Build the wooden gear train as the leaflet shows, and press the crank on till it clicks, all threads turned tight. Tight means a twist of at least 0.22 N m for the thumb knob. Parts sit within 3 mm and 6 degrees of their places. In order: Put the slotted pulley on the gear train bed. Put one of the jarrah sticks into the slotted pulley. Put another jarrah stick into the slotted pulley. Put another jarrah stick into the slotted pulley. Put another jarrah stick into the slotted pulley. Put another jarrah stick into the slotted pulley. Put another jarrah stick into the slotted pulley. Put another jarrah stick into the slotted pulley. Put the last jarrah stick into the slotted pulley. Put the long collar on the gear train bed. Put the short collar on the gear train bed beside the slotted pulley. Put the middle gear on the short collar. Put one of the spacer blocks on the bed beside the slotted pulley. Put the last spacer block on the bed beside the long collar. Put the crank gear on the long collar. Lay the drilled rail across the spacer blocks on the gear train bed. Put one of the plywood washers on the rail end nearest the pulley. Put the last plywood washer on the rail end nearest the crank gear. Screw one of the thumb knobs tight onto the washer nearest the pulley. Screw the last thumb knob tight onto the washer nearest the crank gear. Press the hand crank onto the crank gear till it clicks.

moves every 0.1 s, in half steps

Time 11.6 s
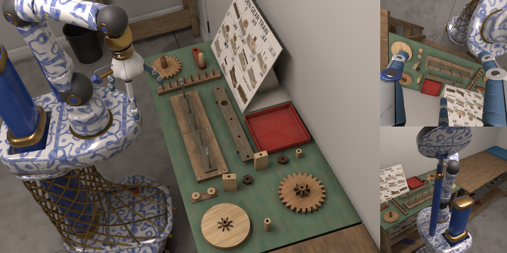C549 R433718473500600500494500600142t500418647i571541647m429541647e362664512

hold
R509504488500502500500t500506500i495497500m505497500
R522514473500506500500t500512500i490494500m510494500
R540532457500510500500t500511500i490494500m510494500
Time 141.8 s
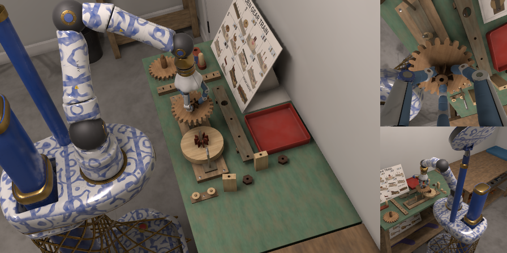C549 R466774512500600501570501429028t500479645i522512646m482509645e393676513

hold
hold
R502506499500502500500
R500514500
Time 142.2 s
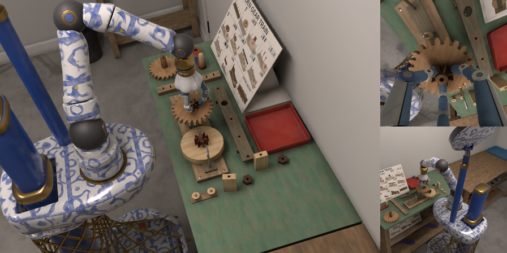C549 R466774512499600501570501429028t500479645i522512646m482509645e393676514

R500518500499502498500
R500520500
R500530500
R500538500
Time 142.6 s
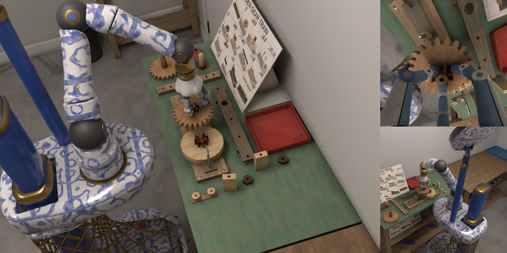C549 R466780512500600500569500428028t500479645i522512646m482509645e395678516

R500536500
R500528500i469480479m530487480
R500524500
R500524500
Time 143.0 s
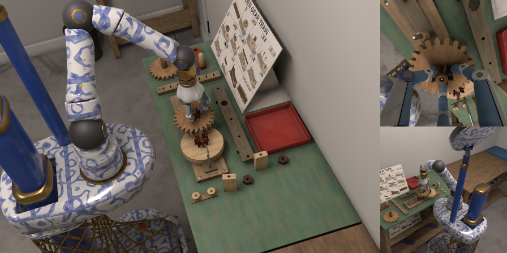C549 R466786512500600500569500428028t500479645i523512646m482509645e398679518

R500524500
R500520500
R500512500
hold
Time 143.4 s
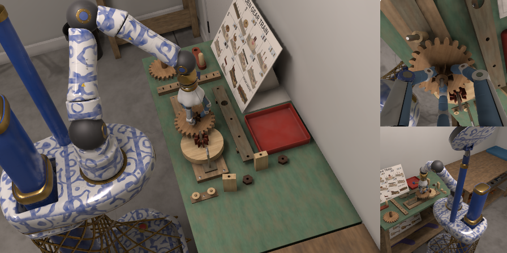C549 R466791512500600500569500428028t500479645i523512646m482509645e400681519

hold
hold
Rt500511495i483490492m516493492
Rt500500499i499500500m501500500
Rt500499500i501500500m499500500
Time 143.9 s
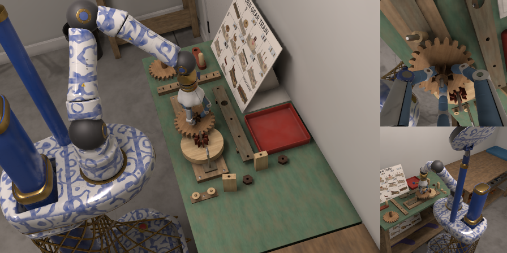C549 R466791512500600500569500428030t500478645i523512646m482509645e400681519

Rt500499500i501500500m499501500
Rt500499500i501500500m499501500
Rt500498500i502501500m498501500
Rt500492501i506504500m491506501
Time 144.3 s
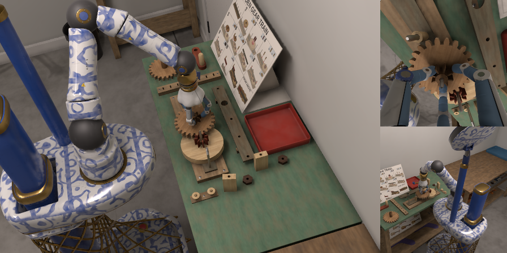C549 R466791512500600500569500428035t500475645i526514647m479511646e400681519

Rt500490501i505504500m490507501
Rt500489501i502502500m490507500
Rt500496501m496503500
Rt500500501m500501500
Rt500502500m502499500
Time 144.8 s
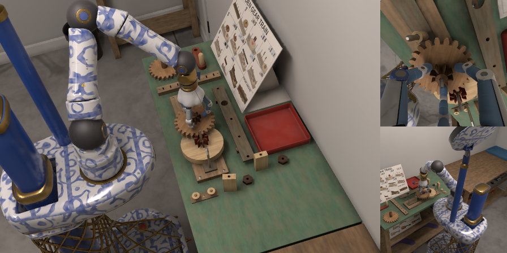C549 R466791512500600500569500428051t500466647i529516647m470517646e400681519

hold
hold
R500472500
R502444496t500503500i497499500m502499500e476484481
R508432477500492500500t500505500i495498500m504498500e482478469
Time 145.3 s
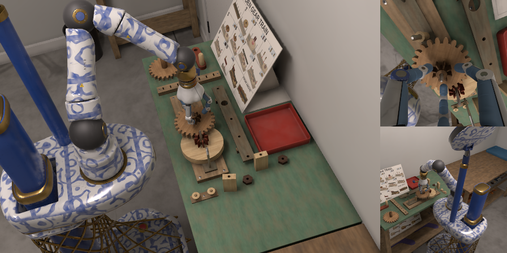C549 R466787512500600500569500428050t500467647i529516647m471517646e397679517

R516436455501484502500t500505500e499474458
R528456427500476503500t500504500i496498500m504498500
R535478406498470501500t500503499i497498499m503498499
R540490400497468500500t500510497i488493495m512493496
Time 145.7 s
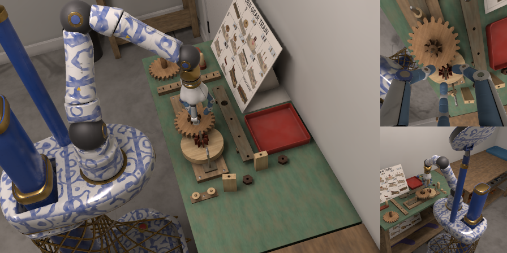C549 R471776498500600501580501440038t500473646i523514646m476514646e401674507

R539492398499466498500t500501500i499499500m501499500
R539490398500466500500t500505499i493496498m506496498
R539490398498466501500t500495502i505503503m495502503e553498468
R539492398497466500500m496502502e554504472
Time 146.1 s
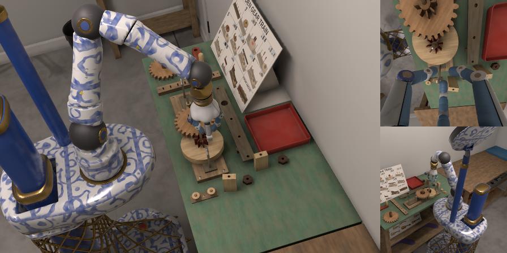C549 R479774477499600501592501462026t500478645i518510645m481511645e412671498

R537494400499466498500i505503502e556508471
R537506400499468498500
R535522406497470500500
R527546430498476501500
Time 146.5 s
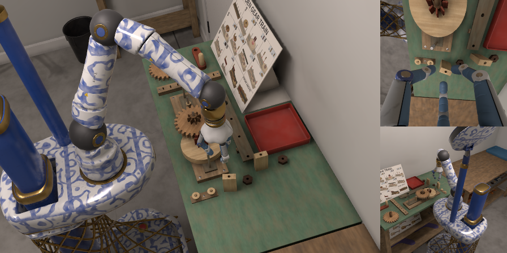C549 R487775456499600501599501484036t500473647i522513647m477513647e425674492

R518564454500484500500
R509566476499492498500
R503556490
R499534498
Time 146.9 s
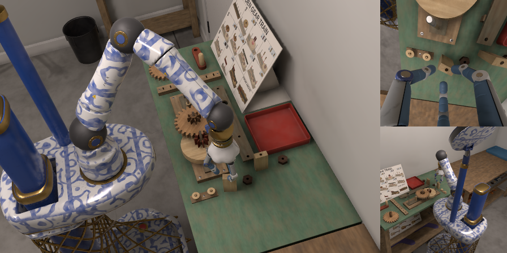C549 R489787449499600501600501492036t500473647i522513647m477513647e436680489

hold
hold
hold
R501512502500498500500
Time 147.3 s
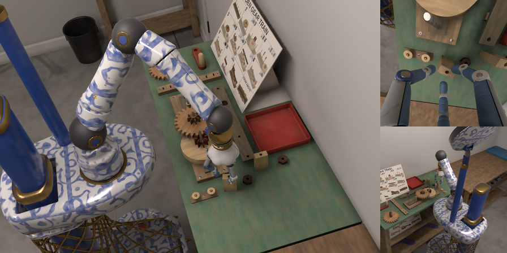C549 R489789449499600500600501492036t500473647i522513647m477513647e436680489

R501524502
R500530500e518514504
R499526498e515512504
R498516501e508508501
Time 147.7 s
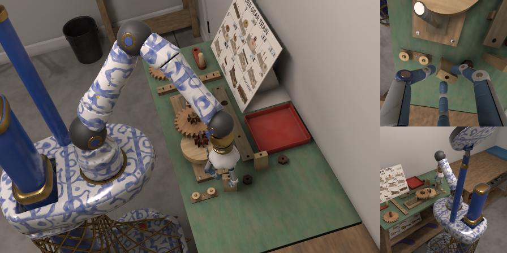C549 R489795449499600500600501493036t500473647i522513647m477513647e440683490

R500506500e503502500
hold
Rt500503500i497498500m503499500
Rt500509500i495497500m507496500
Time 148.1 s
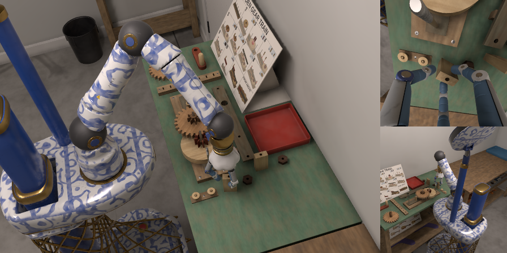C549 R489796449499600500600501493033t500475647i521512647m478512647e440683490

Rt500506500m505498500
Rt500506500i495497500m505497500
Rt500501499i498499499m501499499
Rt500505498i495497497m505497497
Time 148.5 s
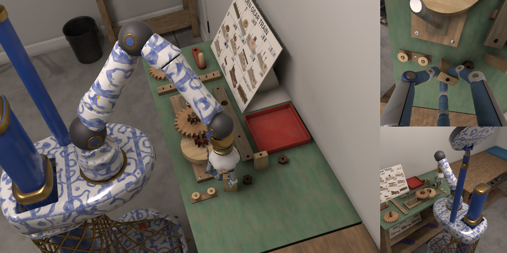C549 R489796449499600500600501493022t500481646i517510647m483510646e440683490

Rt500507497i491495496m509495496
Rt500509497i489494495m511494495
Rt500507497
hold
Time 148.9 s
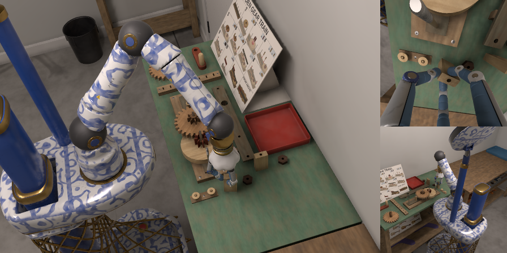C549 R489796449499600500600501493017t500485645i516508646m484508646e440683490

hold
R500472500t500505498
R500444500m511496495
R498420501
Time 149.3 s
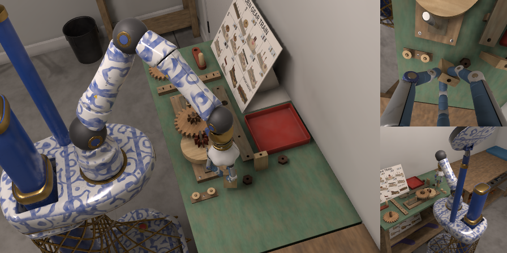C549 R489788449500600500600500493017t500485645i516508646m484508646e437680490

R495408504500498500500
R488406514502492499500i489497495m511497496e435462494
R476410525502488499500
R461420542502480499500
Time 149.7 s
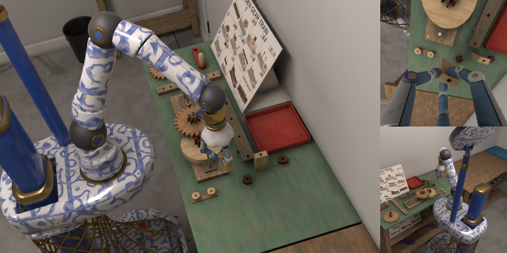C549 R487771452501600501600499498017t500485645i516508646m484508646e423672488

R450432553500474497500
R444442559500470497500
R446456561502470499500
R459488546500478500500
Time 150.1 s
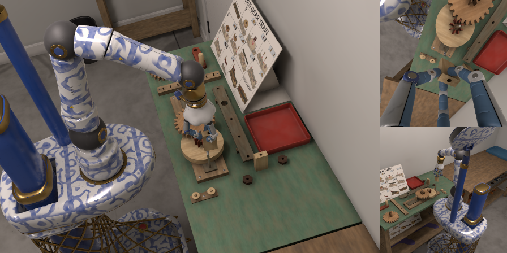C549 R476759464504600502598496518017t500485645i516509646m484508646e400663470

R475516526500486500500
R488518514t500504498i489497495m512497495
hold
hold
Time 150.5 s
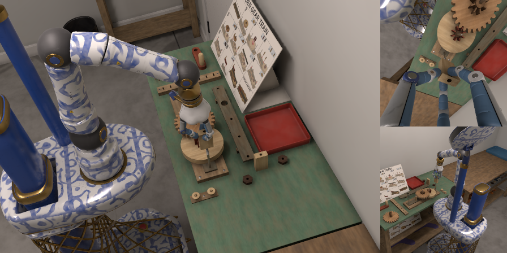C549 R473761468504600502597496524017t500485645i516509646m484509646e397663464

Ri488497495m512497494
hold
R499504498499500498500
R497510500498500494500
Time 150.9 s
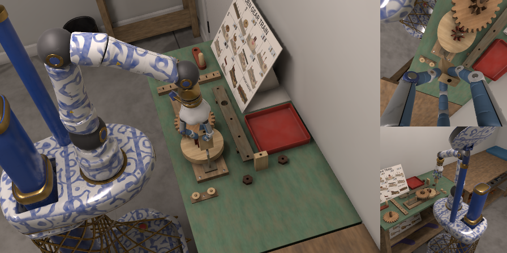C549 R473762467504600502597496524017t500485645i516509646m485509646e397663464

R498512501
R500510500
R501510502
R500508500t500503499
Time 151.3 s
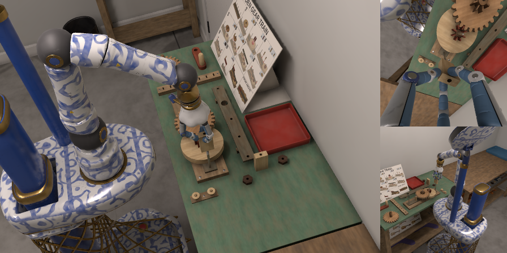C549 R473764468506600501597494524017t500486645i516509646m485509646e397663463

hold
hold
R502500499
hold
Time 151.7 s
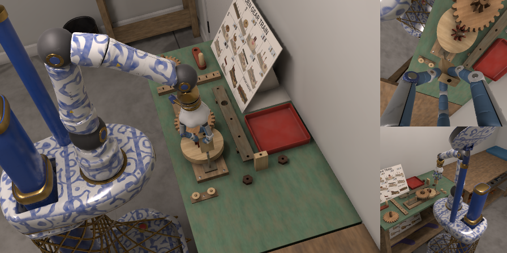C549 R473765467506600501597494524017t500485645i516509646m485509646e397663464

R500500500499502498500i488498495
hold
R500500500500500500500
hold
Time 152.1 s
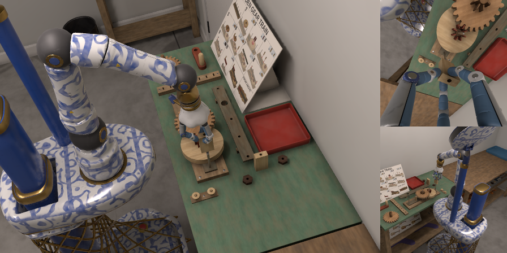C549 R473765467506600501597494523017t500485645i515509646m484509646e397663463

Rm512498495
R500502500
R500520500t500502499
R501540502
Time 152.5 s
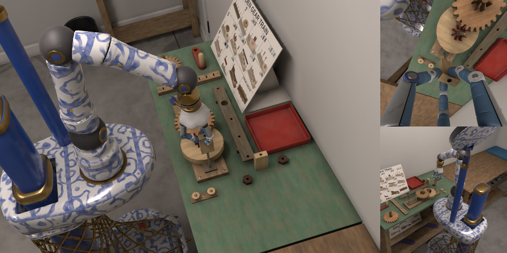C549 R473766467506600501597494523017t500485645i515509646m485509646e398663466

R501550502e532508589
R500552500500498500500
R499554498
R502554499
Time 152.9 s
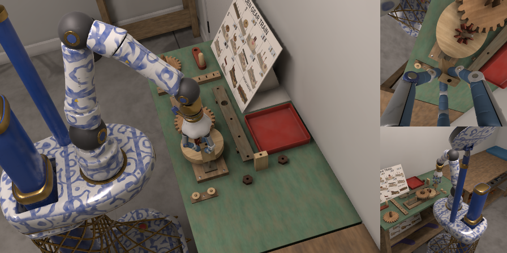C549 R473779468506600501597494524017t500485645i515509646m485509646e406666482

R500554500
R500550500
R499540498
R500528500m513498495
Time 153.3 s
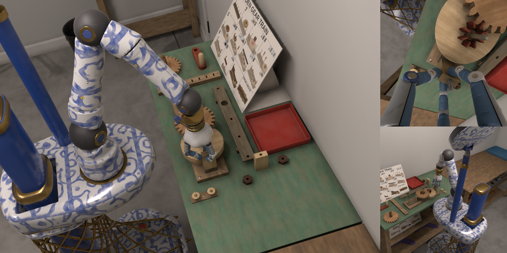C549 R473788468506600501597494524017t500485645i515509646m485509646e414669488

R500514500
Ri488498495
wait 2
Rt500501499i491498496m510498496
Rt500501500i497500499m503499499
Rt500499500i501500500m499500500
Rt500499500i501501500m499501500
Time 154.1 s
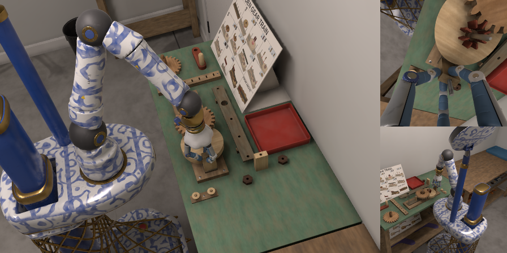C549 R473790468506600501597494524020t500484646i517509646m483509646e415669488

Rt500498500i501501500m499501500
Rt500497500i502502500m498502500
Rt500494500i504503500m496503500
Rt500494501m496503500
Rt500495501
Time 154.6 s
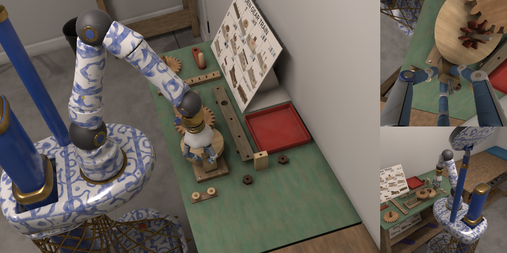C549 R473790468506600501597494524029t500478646i520512646m480512646e416669488

hold
Rt500498500
hold
Rt500499500
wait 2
R500472500
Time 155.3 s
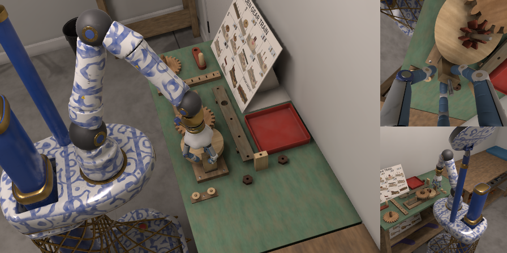C549 R473790468506600501597494524034t500475646i521513646m478513646e416669488

R503444500t500498500i502501500m499501500
R510424500501500502500e458484477
R527422500m499500500
R560452500500500503500
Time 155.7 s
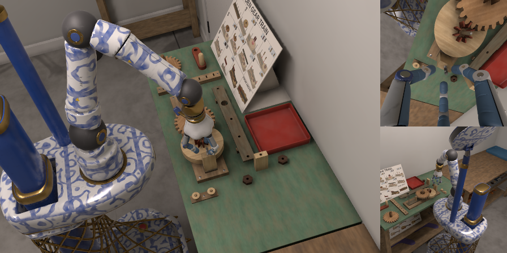C549 R474778468506600502597494524036t500473646i523513646m477513646e408666484

R590488500498502504500
R607510502499502506500
R607514502501502504500
R604512499500502503500e599562528
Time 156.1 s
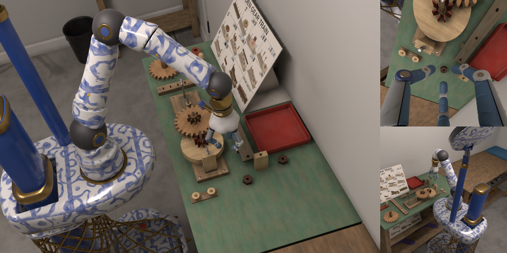C549 R495775468502600501597498523037t500473646i523514646m477513646e427676494

R603516500500502503500e592566519
R591534502e584566509
R573554500500502500500
R544560499
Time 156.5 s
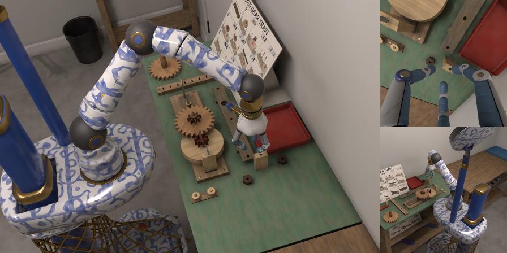C549 R512780467499600500598501521037t500473646i523514646m477513646e445690497

R520552500
R504530499
R500512500
R500502500502500499500
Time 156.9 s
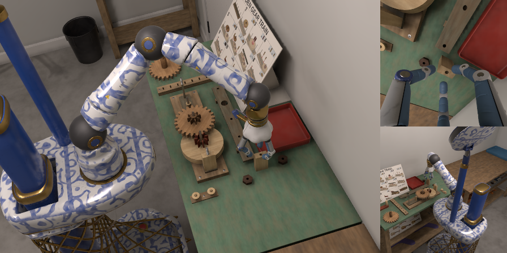C549 R516789467499600500598501521037t500473646i523514646m477513646e448694497

hold
hold
R500512500
R500524500500498500500
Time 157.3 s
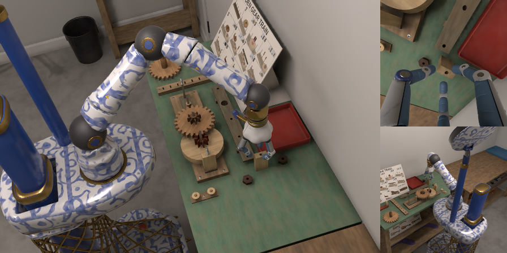C549 R516790467500600501598500521037t500473646i523514646m477513646e449694496

R500530500
R500526500
R500516500
hold
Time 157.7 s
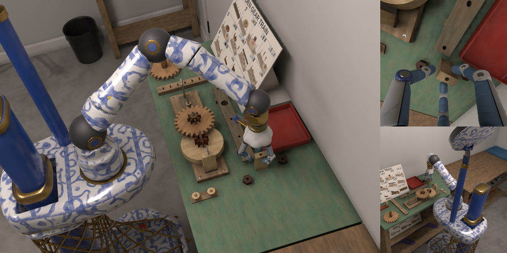C549 R516796467499600501598500522037t500473646i523514646m477513646e450696496

hold
Rt500502500i498499500m502499500
Rt500508500i493496500m507496500
Rt500504500i497498500m502499500
Rt500504499i495497498m506497498
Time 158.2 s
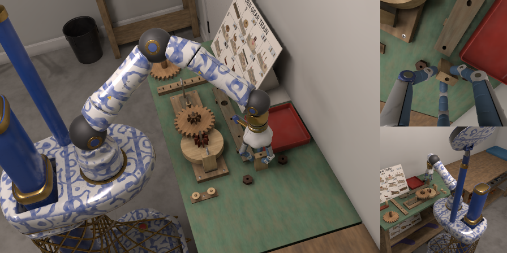C549 R516796467500600501598500522027t500479646i519511646m481511646e450696496

Rt500502500i499499500m502499500
Rt500504501i497498501m503498501
Rm502499501
Rt500504500i496498500m503498500
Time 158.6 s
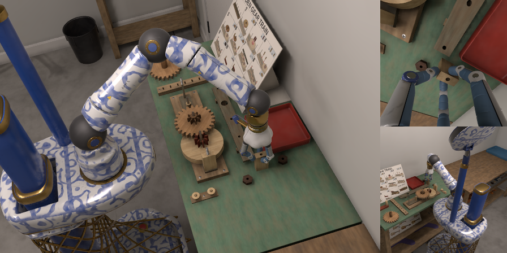C549 R516796467500600501598500522022t500482647i517510647m483509647e450696496

Rt500503498i497498498m504498498
Rt500505497i493496496m508496496
Rt500507496i489494494m512494494
hold
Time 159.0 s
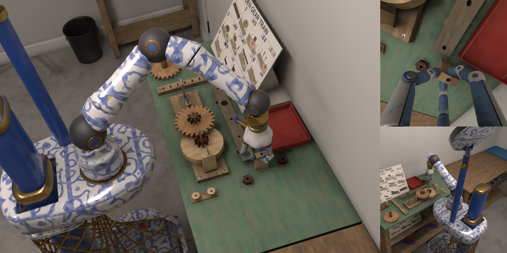C549 R516796467500600501598500522018t500484646i516508646m485508646e450696496

Ri490496495m510495495
hold
hold
R496468505i490496495
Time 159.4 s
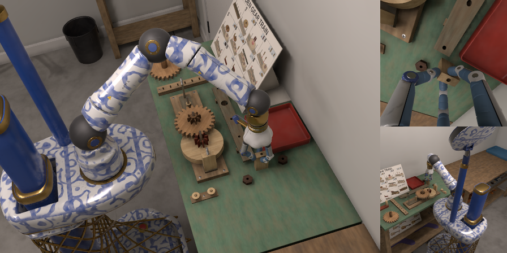C549 R516795467499600501598500522018t500484645i516508646m485508646e450696496

R491438512
R472426533e452460519
R456434555
R444450575500500500500
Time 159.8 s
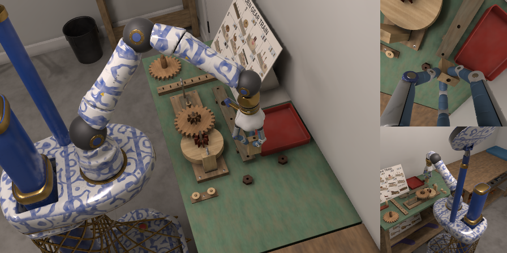C549 R510781476500600501598500522018t500484645i516508646m485508646e441688499

R437466582
R433472588500500500500
R433474588
R433474588500500500500i489497496m511496495e423472518
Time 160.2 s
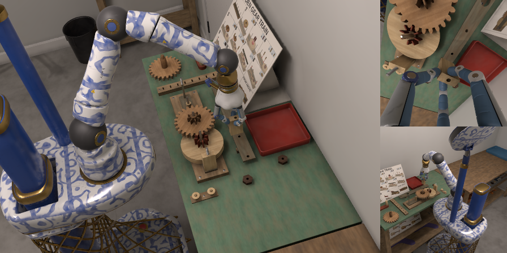C549 R496775494501600501598499522018t500484645i516508646m485508646e424679504

R433474588
R433474588
R433474588500498500500
R433474588
